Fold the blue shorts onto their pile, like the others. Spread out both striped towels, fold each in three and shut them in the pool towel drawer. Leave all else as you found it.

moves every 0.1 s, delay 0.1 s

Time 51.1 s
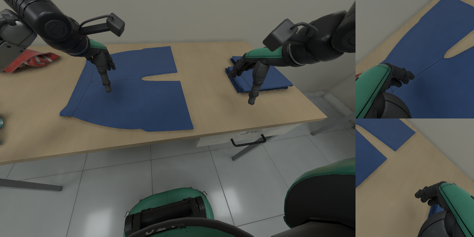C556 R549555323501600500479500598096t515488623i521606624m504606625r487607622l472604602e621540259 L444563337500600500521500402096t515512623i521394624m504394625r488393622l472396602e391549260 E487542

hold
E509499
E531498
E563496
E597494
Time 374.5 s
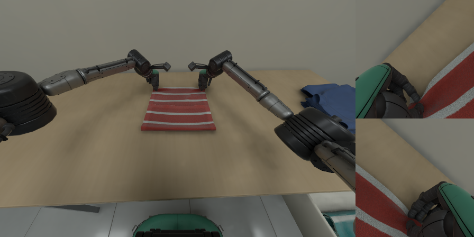C549 R532592391500600502492497600005t517541621i521559624m504563624r488561622l472563609e573554290 L469593391500600503489503401000t516461622i517444622m506456570r490460562l479460556e419534294 E500535

R501500497t500505499i500496499m500497500 L499501497t500492498i500508498m500500497r500500497l500500498
Rr500498500l500498500 L499501497t501491497m500500497l500500498e498496500
R500500498i499495499m500498500 L499501497i502509497m500500497r500499498l500499498
Rt500506498i499494499m500497500r500498500l500498500 Lt501490497i502510497m500500497r500499498l500499498
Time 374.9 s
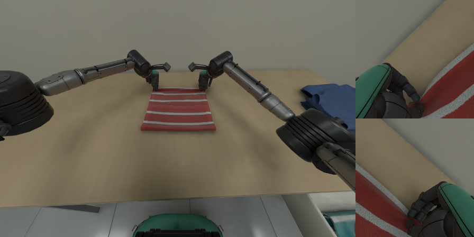C549 R532592390500600503493497600003t517542621i521559624m504560624r488559622l472561609e573555290 L469593390500600503489503401000t516461622i516444623m506456567r490460559l479460553e419533294 E500535

Rr500498500l500498500
Ri500493498m500497499r500498500l500498500 Lt500489496m500499498r499499499l500499499
Rt500508497i500493498m500497499r500498500l500498500 Li501511496
Lt500488496m500499499r500498499
R500500499i500493498 L499502499t501488496
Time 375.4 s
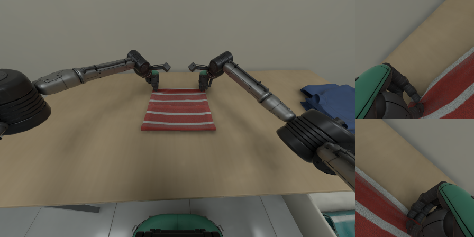C549 R532592390500600503493497600002t516542622i521558625m504559624r488555622l473557609e574555289 L469593390500600503489503401000t516461623i516445624m507455563r490458556l478458551e418533294 E500535

Rm500497499
L499502499i502512496
R500501500r500499500l500499500
Ri500492497 Lt501488496
Rt500509497 Lt501487495
Li502512495
R500500500
R500499500i499492498m500497499 L500501499
R500498500 L500499499
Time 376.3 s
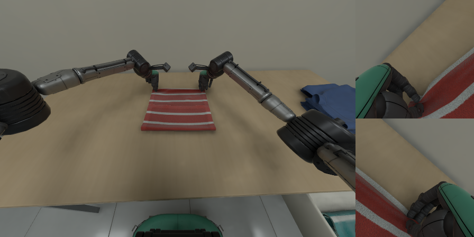C549 R532592389500600503493497600001t517542622i522558625m504558624r488554622l473556609e574555289 L469593390501600503489503401000t516461623i516445624m507455562r490457556l478458551e418533294 E500535

R500496500m501496499 L499498499
R500494499t500510496i499492497r500499500l500499500 L499496499
R500493499i499491497 L499493499
R500492498 L500491498
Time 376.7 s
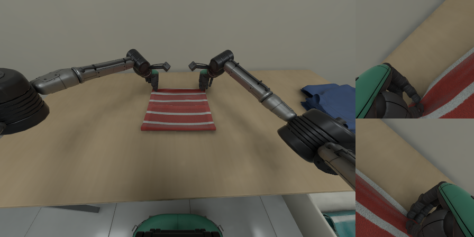C549 R532591389500600502492498600001t517541622i521557625m504557624r488554622l473556609e574555289 L468592389500600502489502401000t516461623i516445624m507455562r490457556l478458551e418532293 E500535

R500490498 L500490498501500500500
R500489497m500496499 L500489497
R500488497501499500500t500511496r500499500l500499500 L500488497
R500487496 L500487496
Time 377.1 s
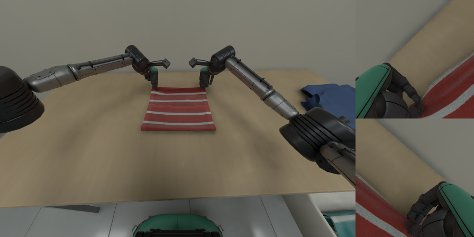C549 R532587388500600503492497600001t516541622i520557625m504557625r488553622l473555609e576554289 L468587388500600503489503401000t516461623i516445624m507455562r490457556l478458551e416530293 E500535

R500487496 L500486495
R500485494i500491497 L500485494
R500482491e509493499 L500483492
R500479487501499500500 L499480488501501500500
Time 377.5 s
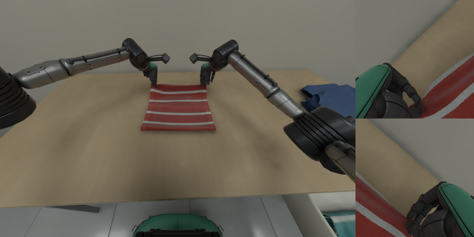C549 R532581386499600504492496600001t517541622i521557625m504557625r488552622l473554609e578552289 L469581386500600503489503401000t516461623i516445624m507455562r490457556l478458551e413528292 E500535

R500478484 L500478484e485487492
R500479482 L500479481
R500481481500499500500t500512496 L500481480500500500500
R500486481501499500500 L500485481501501500500
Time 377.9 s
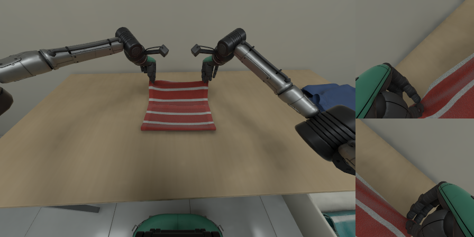C549 R532572380500600505491495599001t517541622i521557625m504557625r488552622l473554609e583550287 L468573379500600505488505401000t516461623i516445624m507455562r490457556l478458551e407523288 E500535

R500489482 L500489483501501500500
R500492483501499500500i499490496m500495498r500499500l500499500 L499491483
R500492483 L499492483501500500500
R499493482501500500500 L500493483502500500500
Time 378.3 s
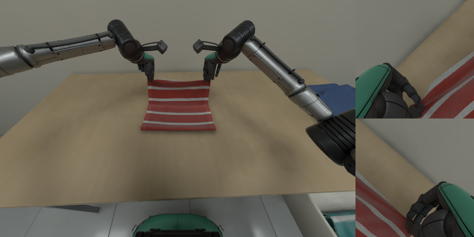C549 R532567372500600507489493599000t517542623i521558626m504557625r488552622l473554609e588551284 L468568372501600506488506401000t516461623i516445624m507455562r490457556l478458551e401521285 E500535

R500493482502500500500 L500494482502500500500
R500496482502499501500 L500495482501501499500
R500497482 L500496482501501499500e489496491
R500499481501499500500 L500499481502500500500
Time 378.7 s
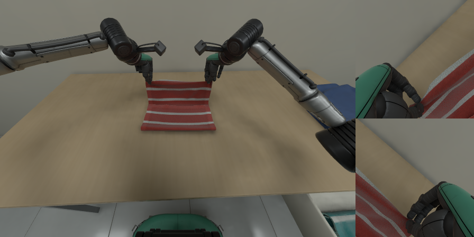C549 R532565364499600510489490599000t517542623i520558626m504557625r488551622l473553609e593552281 L468566365501600509487509401000t516461623i516445624m507455562r490457556l478458551e396521281 E500535

R500501479502499500500 L500501479502500500500
R500504477 L500504477501501500500
R499506476501499500500e514502487 L499506476501501500500
R500508477502499500500 L499509476502501500500
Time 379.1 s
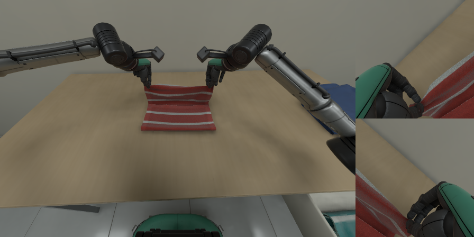C549 R531566357499599512488488599000t517542623i520558626m504557625r488551622l473553609e596554277 L468566357502599512486512402000t516461623i516445624m507455562r490457556l478458551e393521278 E500535

R500510477 L500510477
R500510478501499501500 L500511479501501500500
R500510481501499501500 L500510481501500500500
R500511483501499500500 L500511483501500500500
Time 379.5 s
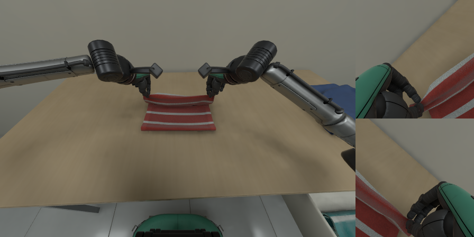C549 R531570346498599515487485598000t517542623i520558626m504557625r488551622l473553609e603556270 L468571346502599515485515402000t516461623i516445624m507455562r490457556l478458551e387524273 E500535

R500511485501499500500 L500511485501501500500
R500511487 L499512487501501500500e495502494
R500513487501500500500 L499513487
R500514488501500500500 L500513488501500500500
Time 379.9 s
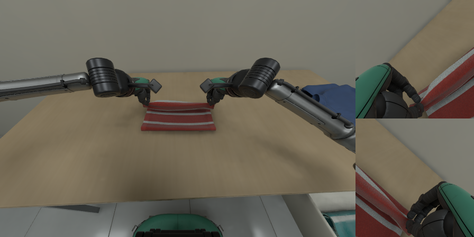C549 R531575341497599516486484598000t517542623i520558626m504557625r488551622l473553609e606557266 L468575341502599516485516403000t516461623i516445624m507455562r490457556l478458551e385525271 E500535

R500514488501499500500 L500514489501500500500
R500513490 L500513490501500499500
R500512491 L500512491
R499510493501500501500 L500511493501501500500
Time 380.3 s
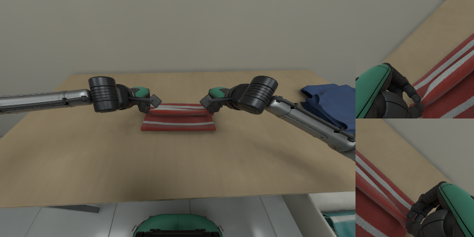C549 R531581336498598518485482597000t517542623i520558626m504557625r488551622l473553609e608559262 L468581336503598518485518403000t516461623i516445624m507455562r490457556l478458551e384528269 E500535

R500508495 L500508496
R501505497 L500505497
R500502499
hold
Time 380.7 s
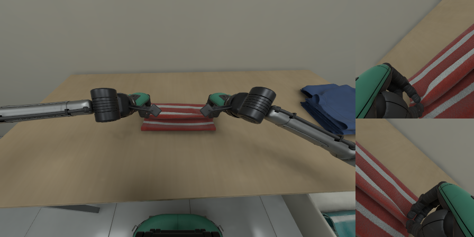C549 R531584334497598519485481597000t517542623i520558626m504557625r488551622l473553609e609560259 L468585334503598519484519403000t516460623i516445624m507455562r490457556l478458551e383529269 E500535

hold
L500500500
hold
Rt500510497i500490497r500501500l500501500
Rt499503499i500494498m500498499r500503500l499503500 L500499500
R500499500499500499500t498493501i500501499m500503500r500508500l500508500 L500499500499500500500t501489496i502510496m500500501r499500501
R500499500498500499500t498493501i500501499m500501500r500506500l500505500 L500498500498500500500t500496499i501504499m500502504r500502503l500501501
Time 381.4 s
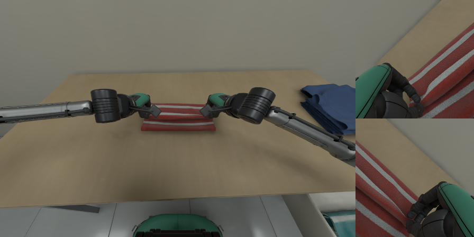C549 R531584334497598519485481597001t517541623i521558626m504557625r488553622l472555609e609560260 L468585334503598519484519403000t516461623i516445624m507455563r490457556l478458551e383529269 E500535

R500499500497499500500t498489501i500505500m500506500r500509500l500507500 L500498500498500500500t499507501i499494501m500503507r500502506l500501505
R500498500497499500500t499494501i500504501m500503501r500504500 L500498500497500501500m500501510r500502508l501502507
R500497500497500499500t500494500i500506500m500506500r500506500l500507500 L500499499497500501500t499512501i498490501r500501507
R500498499497500499500t501498500i500503500m500503500r500503500l500504500 L500498499497500500500t500506501i499495501l501501503
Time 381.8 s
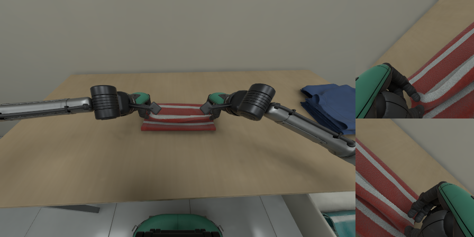C549 R531584334497599515484485598015t514532624i521561625m504561625r488562621l473563609e608559261 L468585334502599515484516403001t515465624i516440625m507458570r490460562l478460556e384529269 E500535

R500498499497499500500t501495500i500505500m500505500r500505500l500506500 L500498499497500500500t500506500i499495500l500500502
R500498499497499500500t500497500l500503500 L500498500496500501500i500497500l500500501
R500497500497500499500t500494500i500505500m500505500r500506500l500505500 L501498500496500501500t500505500i500495500
R500497500497500499500t500496500m500504500r500504500 L501497499497500501500
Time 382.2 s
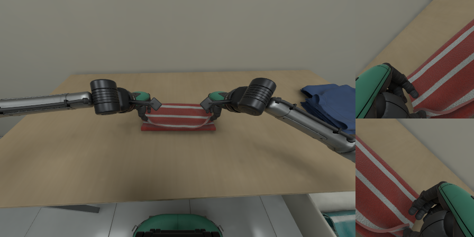C549 R531583334498599510483490598025t515527624i521567625m504567625r488567622l473569609e607559263 L468584334501600510484510402014t515473624i515433625m507457574r490460566l479461559e384528270 E500535

R501498498496499499500t500495500i500504500m500505500r500505500l500505500 L499497498496501501500t500505500i500495500
R502498494495497499500t500498500m500503500r500502500l500501500 L498497495495502500500t500502500i500498500
R503496491495496499500t500495500i500505500m500505500r500505500l500505500 L498496491495503500500t500505500i500496500
R505496489494495499500t500499500i500501500m500501500r500501500l500501500 L497496488495505501500t501501500i500499500
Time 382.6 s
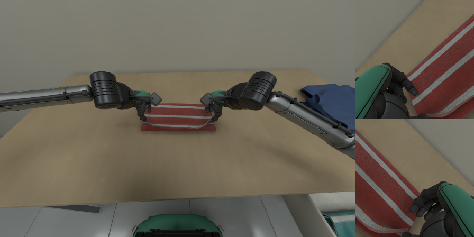C549 R532582332499600504481496598034t515522624i521572625m504572625r488572622l473574609e608558263 L467583332501600504482504402020t515478624i515428625m507457574r490460566l479461559e384527269 E500535

R506496489495494499500t500495500i500505500m500505500r500505500l500506500 L496496489495507502500t501505500i500495500e494494493
R505495491496493499500t500499500i501500500m500501500r499500500l500501500e507491496 L496496491496509501500t501500500i500499500e494494492
R504494495498492499500t500495500i500504500m500504500r500504500l500504500 L497495494497509500500t500505500i500496500
R502492499499491500500t500499500i500501500m500499500r501500500l499500500 L498492498499510500500t500501500i500500499
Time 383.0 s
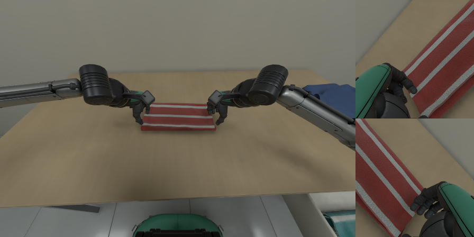C549 R533581328501600497473503596042t515519624i521575625m504576625r487576622l473578609e610555262 L466581328499600498473498404026t515481624i515425626m507457574r490460566l479461559e382525267 E500535

R502492500500490500500t500496500i500504500m500503500r500504500l500504500 L497491500500511500500t500504500i500496500
R502489502500488500500t500499500i500501500m500500499r500501500l500501500 L498489502500512500500t500501500i500499500
R502489503500487500500t500496500i500503500m500504500r500504500l500503500 L498489502500513500500t500504500i500496500
R501489503500486500500t500499500i499500500m500501500r500501500l500500499 L498489502500514500500t500501500i500499500
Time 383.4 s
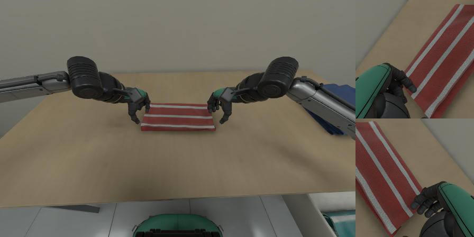C549 R535576328502600497457504590047t515516624i521578625m504577625r487579622l473581609e611553261 L465577328499600497456497410030t515484624i515422625m507457574r490460566l479461559e380524264 E500535

R501491503500486500500t500497500i500503500m500504500r500503500l500503500 L499491503500514500500t500503500i500497500
R501493503500486500500t501500500i500501500m500501500r499500500l500501500 L499493503500514500500t500501500i500500501
R500496504500485501500t500498500i500503500m500502500r500502500l500503500 L500496503500515500500t500503500i500498500
R499498504500485501500t500499500i500501500m501500500r500501500l500499500 L500498505500515500500t500501500i500500499
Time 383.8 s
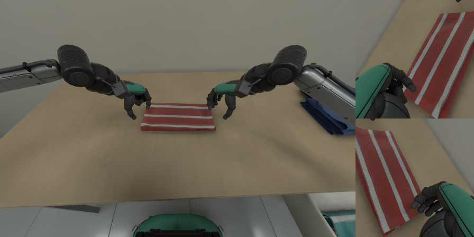C549 R535573329502600497441504581052t515514624i521580625m504581625r487581622l473583609e611552262 L464574329498600497440497420033t515487624i515420626m507457574r490460566l479461559e380524263 E500535

R498500505500485501500t500498500i500502500m500502500r500502500l500502500 L501500506500516499500t500502500i500498499
R496500506501484501500t500499500i501500500m500501500r500501500l500501500 L503501506500517499500t500500501i500499500
R495501506501483501500t500498500i500502500m500502500r500502500l500502500 L504501507500518499500t500502500i500498500e505500508
R495501506501482501500t500499500i500501500m500500501r501500500l500499500 L504500508501518499500t500501500i500500501
